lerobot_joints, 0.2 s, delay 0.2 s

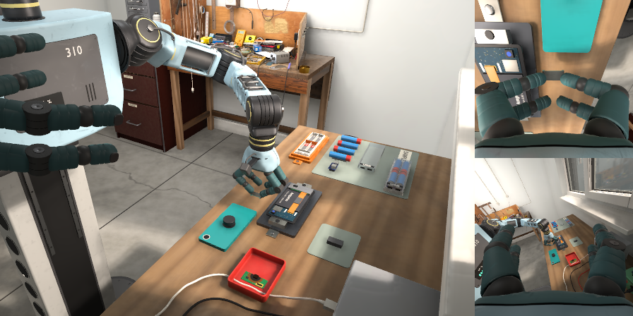R joints 38 52 -2 105 130 -76 65, 454 -185 430, 14 98 -11, 94 -17 -28, 112, tips 19 -66 131, 19 66 131, -19 66 131, -19 -66 131. L joints 34 66 -49 118 66 -89 49, 395 280 30, 0 0 -100, -100 -7 0, 17, tips 19 16 109, 19 -17 109, -19 -11 107, -19 12 107. Torso joints 660. Base. Camera 740 -343 531, -48 73 -49, 83 55 1
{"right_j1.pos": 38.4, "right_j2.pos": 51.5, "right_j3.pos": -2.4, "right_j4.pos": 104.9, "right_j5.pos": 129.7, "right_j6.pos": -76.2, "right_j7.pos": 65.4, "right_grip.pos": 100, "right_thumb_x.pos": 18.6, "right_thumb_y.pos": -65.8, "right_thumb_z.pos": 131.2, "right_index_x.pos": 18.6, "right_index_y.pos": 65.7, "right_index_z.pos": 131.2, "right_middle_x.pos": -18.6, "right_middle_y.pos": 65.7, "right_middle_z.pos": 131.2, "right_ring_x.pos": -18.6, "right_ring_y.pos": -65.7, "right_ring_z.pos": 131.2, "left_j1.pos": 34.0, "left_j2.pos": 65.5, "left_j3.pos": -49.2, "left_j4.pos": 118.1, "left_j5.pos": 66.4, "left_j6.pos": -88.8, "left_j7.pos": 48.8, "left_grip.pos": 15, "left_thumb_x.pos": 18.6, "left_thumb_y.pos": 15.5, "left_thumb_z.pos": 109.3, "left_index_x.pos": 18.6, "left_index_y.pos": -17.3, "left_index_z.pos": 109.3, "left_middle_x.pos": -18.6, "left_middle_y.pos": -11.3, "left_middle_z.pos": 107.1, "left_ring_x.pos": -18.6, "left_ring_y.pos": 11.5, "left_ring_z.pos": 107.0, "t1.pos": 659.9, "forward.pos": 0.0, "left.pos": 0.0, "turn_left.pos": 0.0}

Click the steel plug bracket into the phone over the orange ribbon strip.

{"right_j1.pos": 38.3, "right_j2.pos": 51.6, "right_j3.pos": -2.3, "right_j4.pos": 105.1, "right_j5.pos": 129.7, "right_j6.pos": -76.1, "right_j7.pos": 65.4, "right_grip.pos": 100, "right_thumb_x.pos": 18.6, "right_thumb_y.pos": -65.8, "right_thumb_z.pos": 131.2, "right_index_x.pos": 18.6, "right_index_y.pos": 65.7, "right_index_z.pos": 131.2, "right_middle_x.pos": -18.6, "right_middle_y.pos": 65.7, "right_middle_z.pos": 131.2, "right_ring_x.pos": -18.6, "right_ring_y.pos": -65.7, "right_ring_z.pos": 131.2, "left_j1.pos": 43.7, "left_j2.pos": 51.3, "left_j3.pos": -50.5, "left_j4.pos": 96.9, "left_j5.pos": 63.2, "left_j6.pos": -93.1, "left_j7.pos": 38.9, "left_grip.pos": 2, "left_thumb_x.pos": 18.6, "left_thumb_y.pos": 13.3, "left_thumb_z.pos": 107.9, "left_index_x.pos": 18.6, "left_index_y.pos": -12.8, "left_index_z.pos": 106.9, "left_middle_x.pos": -18.6, "left_middle_y.pos": -11.6, "left_middle_z.pos": 106.9, "left_ring_x.pos": -18.6, "left_ring_y.pos": 11.3, "left_ring_z.pos": 106.8, "t1.pos": 659.9, "forward.pos": -0.1, "left.pos": -0.2, "turn_left.pos": 0.0}
